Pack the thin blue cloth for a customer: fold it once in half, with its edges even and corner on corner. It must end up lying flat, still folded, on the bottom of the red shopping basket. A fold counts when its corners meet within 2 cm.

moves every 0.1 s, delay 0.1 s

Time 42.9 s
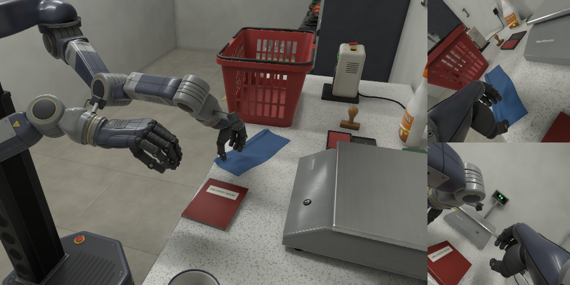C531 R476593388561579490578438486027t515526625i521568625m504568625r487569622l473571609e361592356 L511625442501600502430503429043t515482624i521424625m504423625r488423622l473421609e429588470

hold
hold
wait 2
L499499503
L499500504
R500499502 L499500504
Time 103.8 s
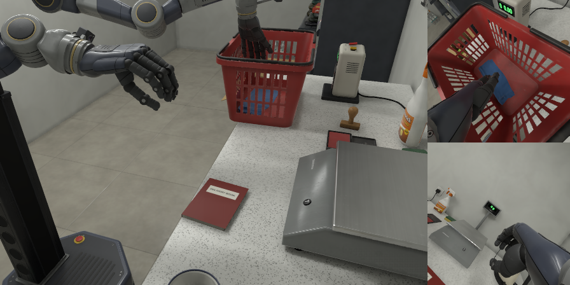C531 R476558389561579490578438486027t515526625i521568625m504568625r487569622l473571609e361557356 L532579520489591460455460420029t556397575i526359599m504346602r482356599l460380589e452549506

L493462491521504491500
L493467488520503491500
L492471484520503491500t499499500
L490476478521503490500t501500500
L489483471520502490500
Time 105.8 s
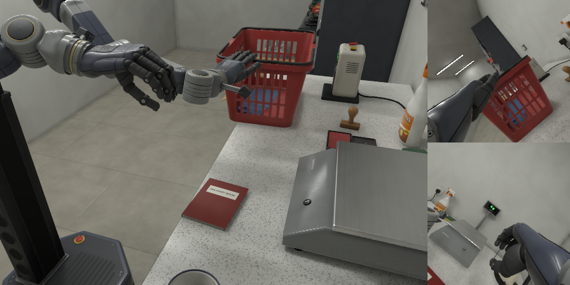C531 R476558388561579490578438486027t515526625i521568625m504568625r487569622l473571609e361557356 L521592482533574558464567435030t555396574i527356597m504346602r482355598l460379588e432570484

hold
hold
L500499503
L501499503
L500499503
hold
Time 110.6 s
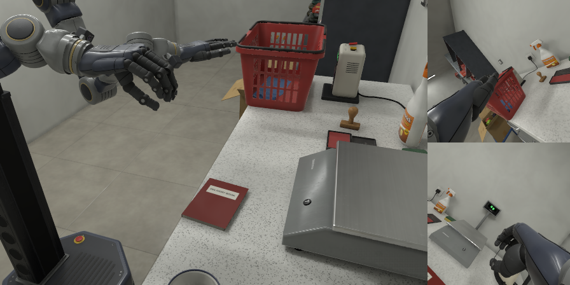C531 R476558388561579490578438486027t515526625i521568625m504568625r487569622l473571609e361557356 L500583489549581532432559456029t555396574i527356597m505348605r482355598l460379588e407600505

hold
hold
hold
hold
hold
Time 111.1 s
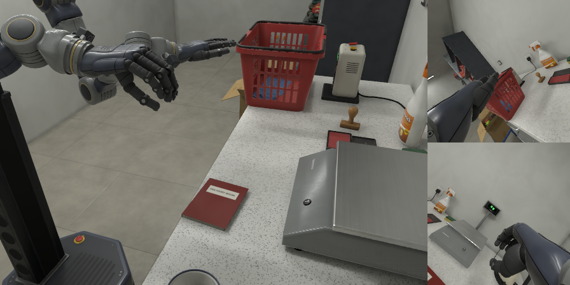C531 R476558388561579490578438486027t515526625i521568625m504568625r487569622l473571609e361557356 L500583488550581531432559457029t555396574i527356597m505348605r482355598l460379588e407601506

hold
hold
hold
hold
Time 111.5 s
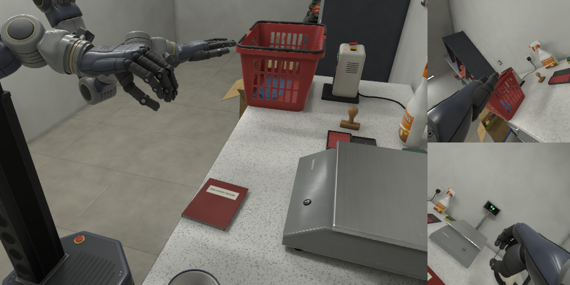C531 R476558388561579490578438486027t515526625i521568625m504568625r487569622l473571609e361557356 L500583488550581531432559457029t555396574i527356597m505348605r482355598l460379588e407601506

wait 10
Ll500500499
hold
hold
Ll499497496
hold
hold
hold
hold
hold
hold
hold
hold
Ll500498497
done
